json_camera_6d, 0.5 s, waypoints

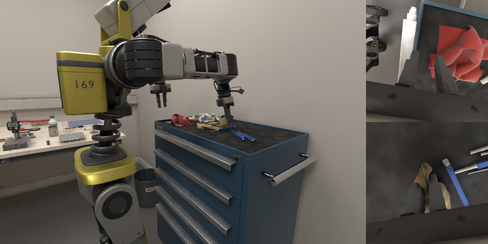R 241 -16 920, 20 96 21, 7 20 -98, 8. L -121 -97 1016, 7 96 25, 82 -20 53, 25. Base. Camera 614, 0 -98 -20
{"right": {"position": [0.241, -0.016, 0.920], "rotation": [0.976, -0.215, 0.027, 0.072, 0.203, -0.977], "gripper": 0.008}, "left": {"position": [-0.121, -0.097, 1.016], "rotation": [-0.562, -0.172, 0.809, 0.824, -0.198, 0.531], "gripper": 0.025}, "base": [0.000, 0.000, 0.000]}

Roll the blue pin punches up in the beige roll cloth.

{"right": {"position": [0.245, -0.002, 0.924], "rotation": [0.976, -0.215, 0.027, 0.072, 0.203, -0.976], "gripper": 0.006}, "left": {"position": [-0.121, -0.098, 1.017], "rotation": [-0.562, -0.172, 0.809, 0.824, -0.198, 0.531], "gripper": 0.025}, "base": [0.000, 0.000, 0.000]}
